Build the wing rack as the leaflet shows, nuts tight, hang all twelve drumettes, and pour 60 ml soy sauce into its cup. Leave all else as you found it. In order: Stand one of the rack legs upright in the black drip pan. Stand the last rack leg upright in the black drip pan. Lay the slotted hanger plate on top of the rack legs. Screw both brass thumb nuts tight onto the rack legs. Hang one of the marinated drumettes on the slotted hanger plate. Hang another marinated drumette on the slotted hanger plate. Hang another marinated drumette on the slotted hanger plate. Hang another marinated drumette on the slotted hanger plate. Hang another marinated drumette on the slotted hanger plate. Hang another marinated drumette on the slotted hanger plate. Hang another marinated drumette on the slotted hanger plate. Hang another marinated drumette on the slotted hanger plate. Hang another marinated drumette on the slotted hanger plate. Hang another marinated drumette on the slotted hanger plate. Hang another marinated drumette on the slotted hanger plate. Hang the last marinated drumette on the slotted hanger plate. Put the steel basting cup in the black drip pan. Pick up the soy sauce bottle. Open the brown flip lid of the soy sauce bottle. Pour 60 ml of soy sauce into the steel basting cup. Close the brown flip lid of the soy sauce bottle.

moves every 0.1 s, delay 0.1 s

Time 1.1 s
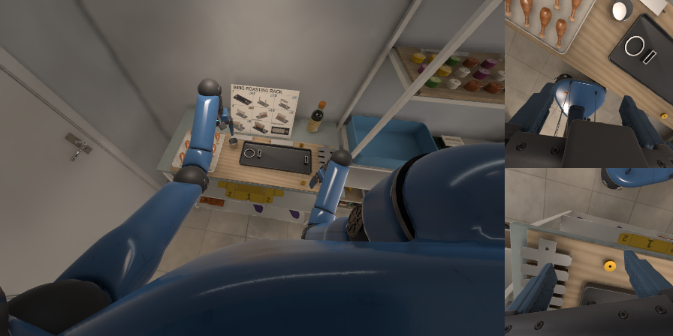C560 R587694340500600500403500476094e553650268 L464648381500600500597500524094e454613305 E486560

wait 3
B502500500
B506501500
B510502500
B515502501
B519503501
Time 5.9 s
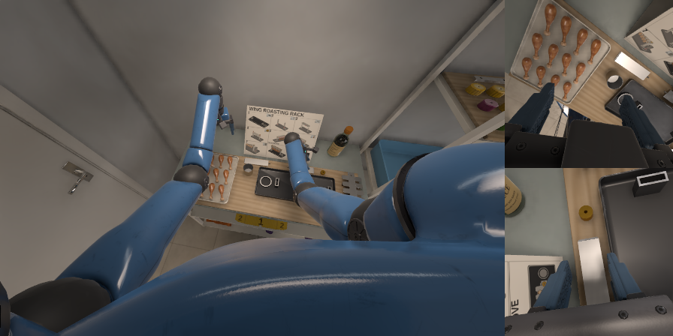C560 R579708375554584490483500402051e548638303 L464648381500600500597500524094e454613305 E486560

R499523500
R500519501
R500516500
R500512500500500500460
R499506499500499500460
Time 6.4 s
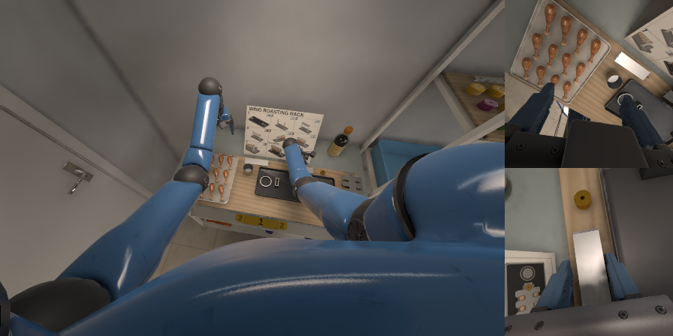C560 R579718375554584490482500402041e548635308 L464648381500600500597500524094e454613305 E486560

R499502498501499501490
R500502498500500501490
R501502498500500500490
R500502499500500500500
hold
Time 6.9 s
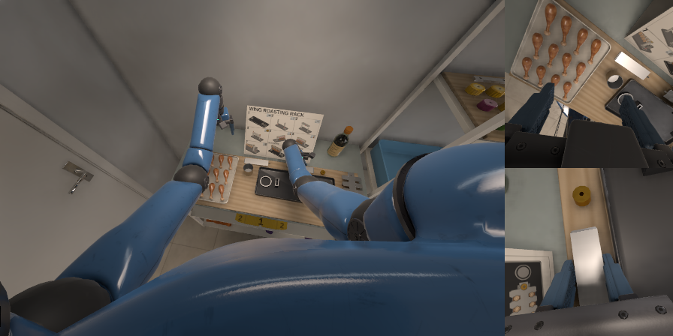C560 R579718375554584491483500401040e548636308 L464648381500600500597500524094e454613306 E486560

hold
hold
hold
R501496499
R501489498
R500478499
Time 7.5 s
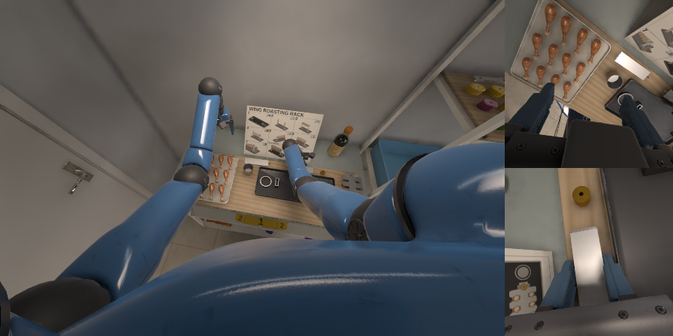C560 R579717375554584491483500401040e548637305 L464648381500600500597500524094e454613305 E486560

R499471499500500502500
R494474499502501511500
R488480497504501522500
R481484493505500529500
R475486490505500531500
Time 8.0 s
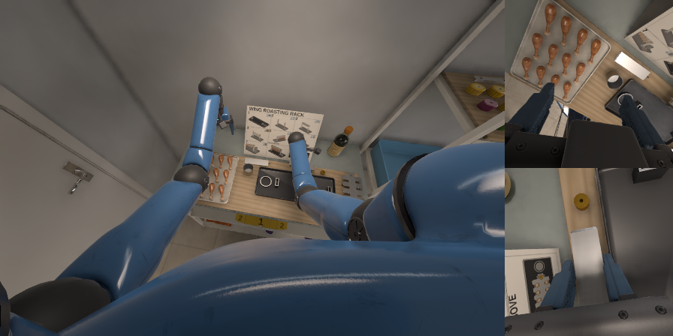C560 R575705374533594494483500402040e552642296 L464648381500600500597500524094e454613305 E486560

R470487486505500532500
R466487482506501532500
R463488479506501533500
R462489478506500533500
R463490477506500533500
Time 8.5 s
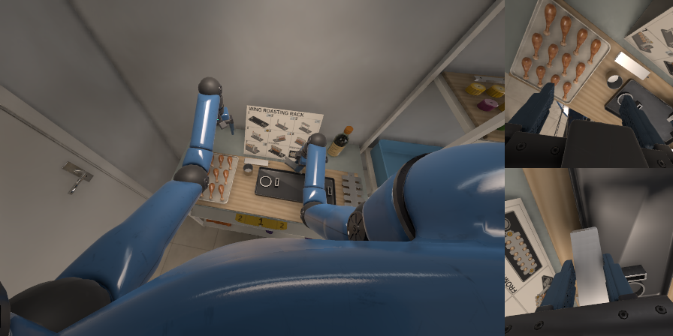C560 R557698365474596506482501402040e555647282 L464648381500600500597500524094e454613305 E486560

R464492476505500533500
R465495477505500533500
R468498479505500532500
R475501483504501526500
R483502489503501518500
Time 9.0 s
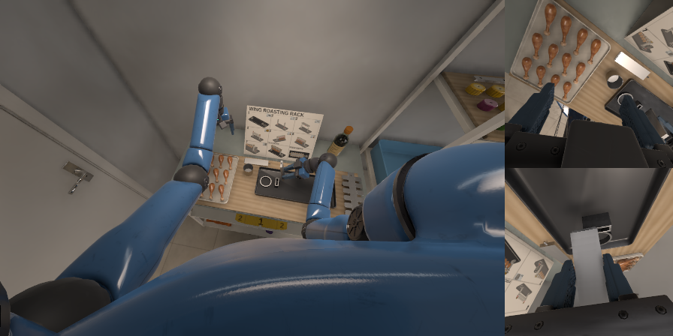C560 R538695352422561515481500402040e553649270 L464648381500600500597500524094e453613305 E486560

R491501494502500509500
hold
hold
hold
R501505499499500500500
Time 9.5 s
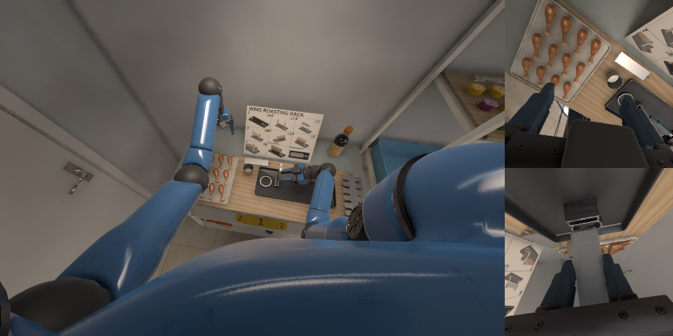C560 R535696351418555516481501402040e553649269 L464648381500600500597500524094e454613305 E486560

R501510498
R501512499
R501510500
R500505499
R500501499
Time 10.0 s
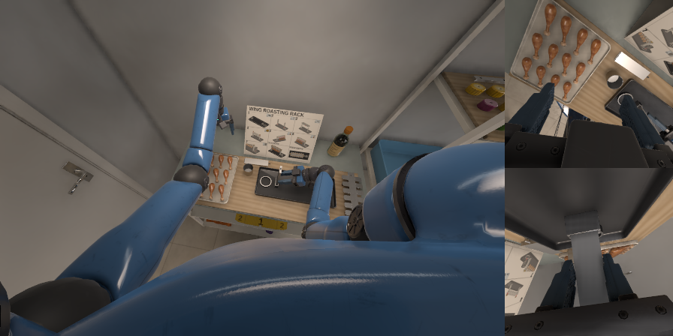C560 R536701351418555516481500402040e554649270 L464648381500600500597500524094e454613305 E486560

hold
hold
hold
R500506500
R500512500
R500512500
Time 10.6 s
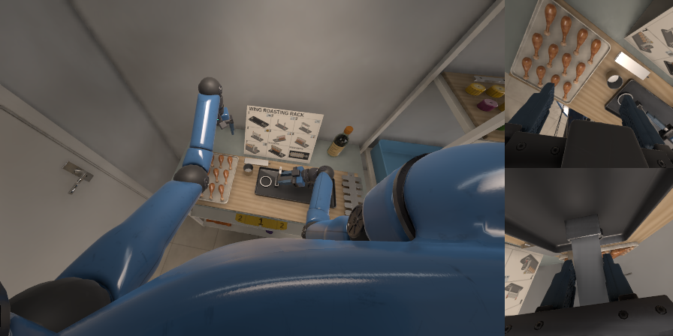C560 R536704351418555516481500402040e554649271 L464648381500600500597500524094e454613305 E486560

R500509500500500500517
R500505499
hold
hold
hold
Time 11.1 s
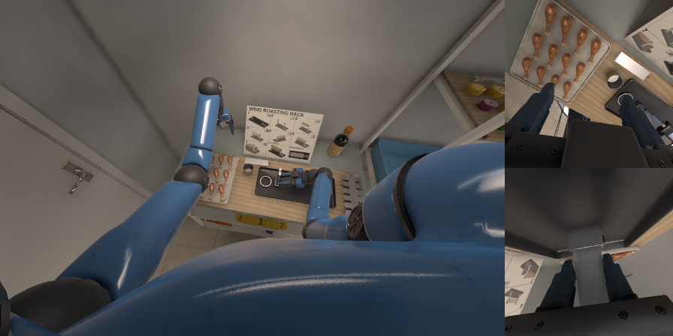C560 R536706351418554516481500402049e554649272 L464648381500600500597500524094e454613306 E486560

hold
hold
hold
R504495499
R509490498
R518482497
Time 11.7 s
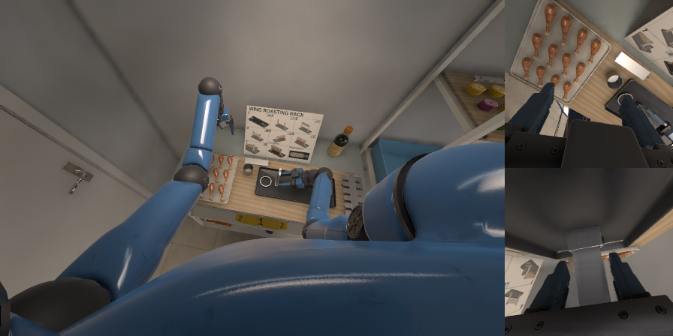C560 R537705350418555516481500402057e555649271 L464648381500600500597500524094e454613305 E486560

R524475497498502501494
R523475506487513502500
R517478517476524504500
R509483527469531505500
R501489532466534506500
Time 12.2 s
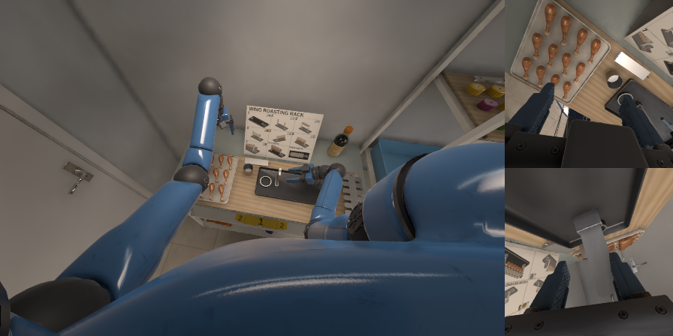C560 R547693355420556522458475413051e556649273 L464648381500600500597500524094e453613306 E486560

R492496534466535506500
R485501534466535506500
R479505532466535506500
R474509529467535505500
R470512525467534505500
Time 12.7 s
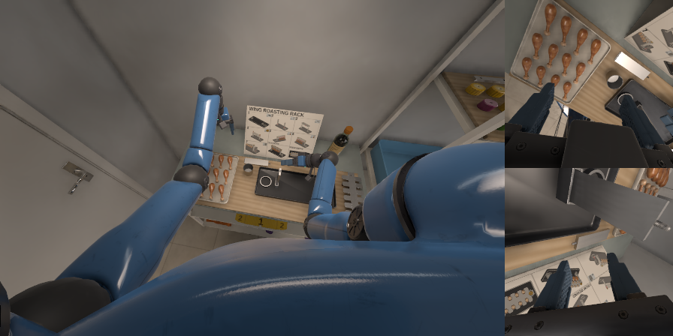C560 R539694374434568532427431495051e555648279 L464648381500600500597500524094e454613305 E486560

R467512523468533506500
R465513520468533506500
R463514517467534505500
R462513514466535505500
R461512512466535506500
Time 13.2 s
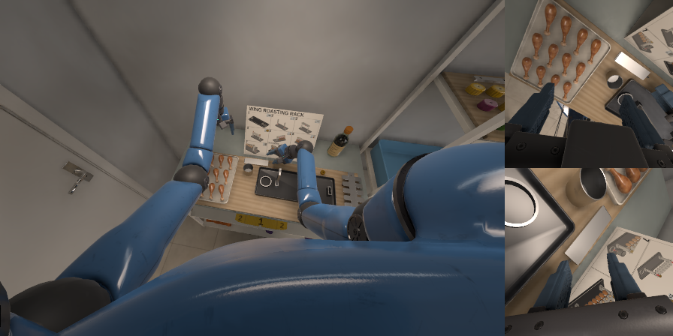C560 R521701384444579526452444568051e549644291 L464648381500600500597500524094e454613305 E486560

R460511510465536506500
R461509508465536506500
R469506506472529505500
R479504503481520503500
R490501501490511502500
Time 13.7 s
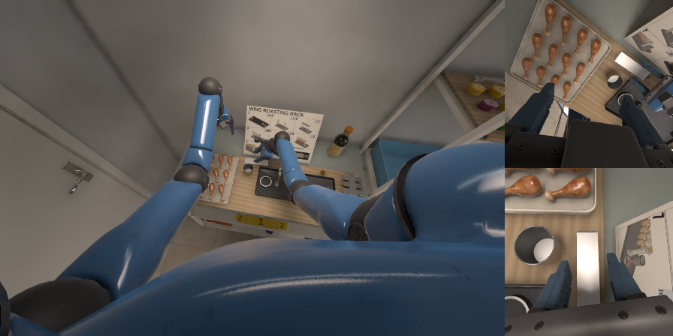C560 R501706389447584509512497599051e543636307 L464648381500600500597500524094e454613305 E486560

hold
hold
hold
R500500500
hold
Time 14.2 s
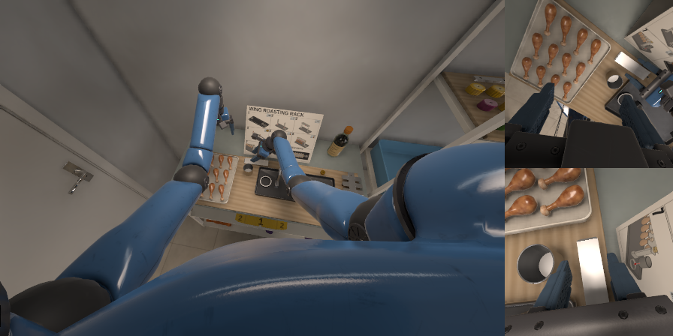C560 R500706389446584508515500599051e542635308 L464648381500600500597500524094e453613306 E486560

R500506500500500500497
R501517499
R501523499500499500500
R501521499
R501516500
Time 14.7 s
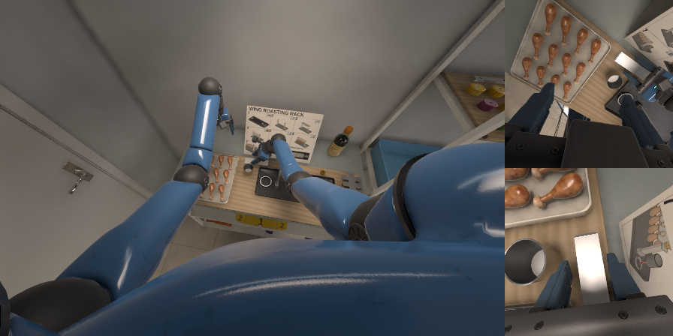C560 R501715389446584508514500599048e542632312 L464648381500600500597500524094e454613305 E486560

R500514500
R500509500
R500504500
hold
hold
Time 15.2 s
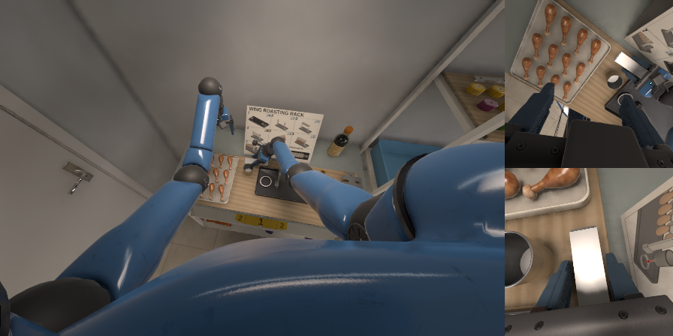C560 R501719389446584508514500599048e541629316 L464648381500600500597500524094e454613305 E486560

R500500499500500499460
R500500499500500500460
R500499499500500500460
R500499500
hold
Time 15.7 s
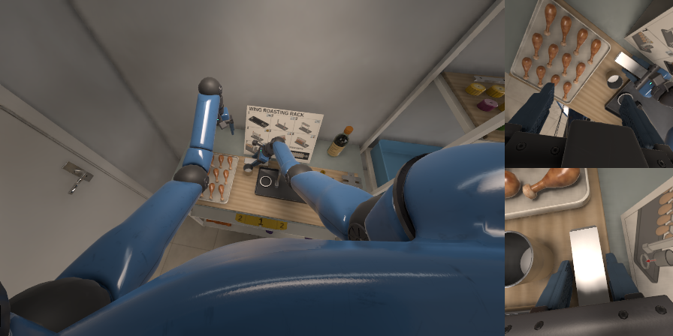C560 R501719389446584508514500599040e541629316 L464648381500600500597500524094e454613305 E486560

R500500500500500500460
hold
hold
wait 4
R500494500
R500487500
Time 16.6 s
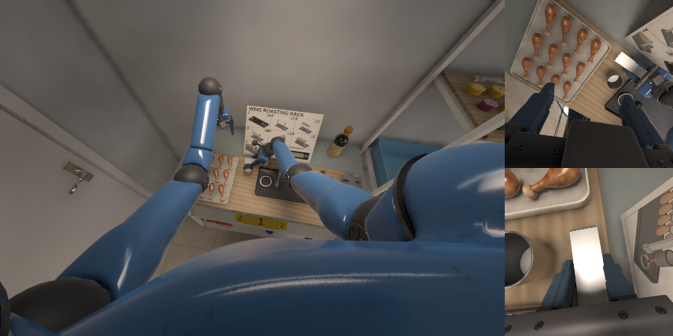C560 R501717389447584508514500599040e541630315 L464648381500600500597500524094e454613305 E486560

R500477500
R504471498500500499500
R523472494499500490500
R545478489497500479500
R559483483495501473500
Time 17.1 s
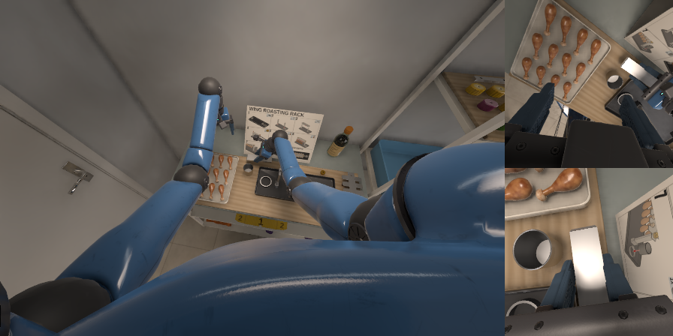C560 R511705387460592506515500599040e543637305 L464648381500600500597500524094e454613305 E486560

R566486477495501471500
R568490472495501471500
R569492469495501472500
R568493466495500472500
R567494465495500472500
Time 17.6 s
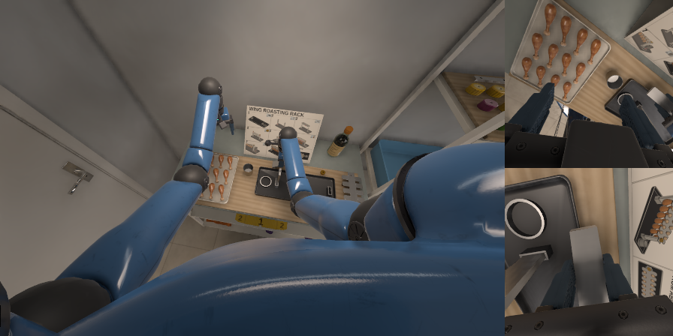C560 R547700371512599498517500599040e546643292 L464648381500600500597500524094e454613305 E486560

R566495464495500472500
R566495464495501472500
R565495463495501472500
R565494463494500472500
R564495462494500471500
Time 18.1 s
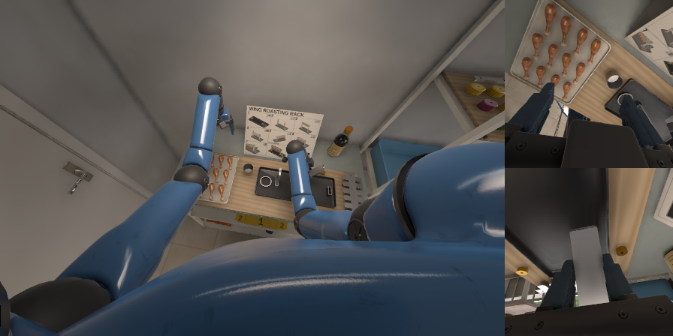C560 R583697351559580489518500598040e549648278 L464648381500600500597500524094e454613305 E486560

R561496464495500472500
R547498470496500478500
R532499479497500484500
R516500490498499491500
hold
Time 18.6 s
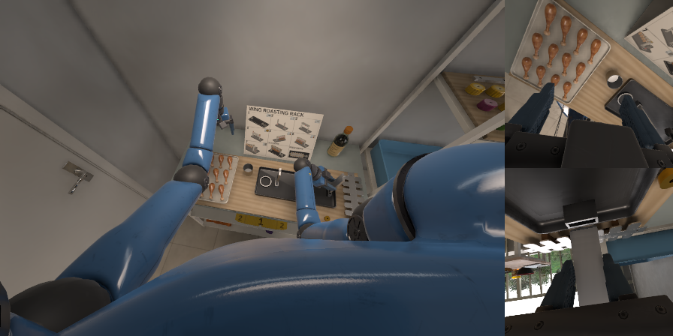C560 R605696338583554484519500598040e549650269 L464648381500600500597500524094e453613306 E486560

R500500500
hold
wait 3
R500499499
hold
hold
